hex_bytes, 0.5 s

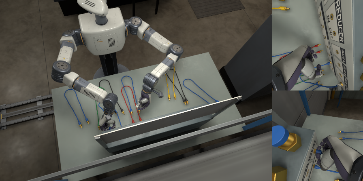R -123 1195 238, 45 77 -46, -89 38 -24, 2, tips 14 35 105, 18 58 108, 7 45 63, -10 43 55, -22 42 51. L 45 1179 368, -63 42 -65, -46 -88 -13, 14, tips 17 -26 107, 17 -68 108, 7 -43 75, -10 -40 67, -21 -39 59. Base. Camera 1350, 2 92 39, 100 -2 0

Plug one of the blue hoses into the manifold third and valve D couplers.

77881B7BF800800800FFF7FF8137F37FE7F07FB800800800800800800800800800800800800800800800D8C800800800800800800800800800800800800800800800800800800
